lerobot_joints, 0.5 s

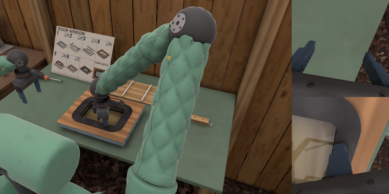R joints 145 13 -139 126 -48 45 147, 556 -6 70, -1 0 -100, -98 -21 1, 0. L joints 112 70 -99 118 -79 96 -55, 643 397 120, -1 0 -100, -98 22 1, 88. Torso joints 488. Base. Camera -175 -299 870, 76 11 -64, 14 -99 1
{"right_j1.pos": 145.5, "right_j2.pos": 13.3, "right_j3.pos": -138.7, "right_j4.pos": 125.8, "right_j5.pos": -47.5, "right_j6.pos": 44.5, "right_j7.pos": 147.3, "right_grip.pos": 0, "left_j1.pos": 111.6, "left_j2.pos": 69.7, "left_j3.pos": -99.5, "left_j4.pos": 117.8, "left_j5.pos": -78.5, "left_j6.pos": 96.2, "left_j7.pos": -54.6, "left_grip.pos": 80, "t1.pos": 488.1, "forward.pos": 0.0, "left.pos": 0.0, "turn_left.pos": 0.0}

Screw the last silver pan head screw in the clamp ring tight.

{"right_j1.pos": 145.9, "right_j2.pos": 13.5, "right_j3.pos": -138.7, "right_j4.pos": 126.2, "right_j5.pos": -47.8, "right_j6.pos": 44.0, "right_j7.pos": 148.1, "right_grip.pos": 16, "left_j1.pos": 111.7, "left_j2.pos": 69.9, "left_j3.pos": -99.4, "left_j4.pos": 118.1, "left_j5.pos": -78.5, "left_j6.pos": 96.2, "left_j7.pos": -54.4, "left_grip.pos": 80, "t1.pos": 489.2, "forward.pos": 0.1, "left.pos": 0.0, "turn_left.pos": 0.0}
